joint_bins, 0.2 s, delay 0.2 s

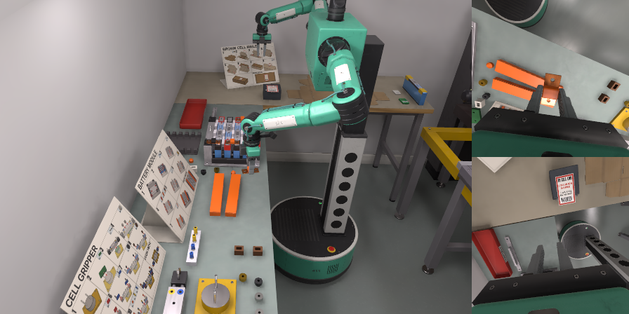R joints 53 103 -61 126 -88 80 116, 357 -505 351, -1 0 -100, -100 0 1, 26. L joints 56 87 -82 113 77 -67 40, 417 505 195, 1 0 -100, -21 98 0, 30. Torso joints 865. Base. Camera 444 1734 1056, 2 -84 -55, -100 -3 1

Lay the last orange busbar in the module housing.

128 128 128 128 128 128 128 60 144 106 114 135 121 119 152 40 128 128 128 128
